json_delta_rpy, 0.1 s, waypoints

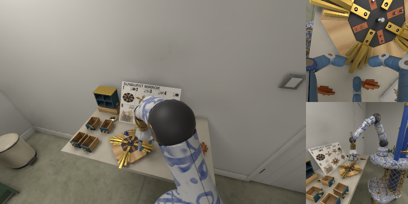R 442 222 68, 1 0 -100, 95 -31 1, 46, tips 0 -31 133, 27 16 132, -26 16 133. Base. Camera 26 155 717, 78 4 -63, 5 -100 0

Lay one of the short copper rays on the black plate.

{"arm": {"position": {"x": 18.4, "y": -31.0, "z": -0.3}, "rotation": {"roll": 0.1, "pitch": 0.5, "yaw": 27.0}, "grip": 0.33, "thumb": {"thumb_x": 0.0, "thumb_y": 0.1, "thumb_z": 0.0}, "index": {"index_x": 0.3, "index_y": 0.1, "index_z": 0.1}, "middle": {"middle_x": -0.1, "middle_y": 0.1, "middle_z": -0.1}}, "base": {"forward": 0.5, "left": -0.4, "turn_left": 0.0}}
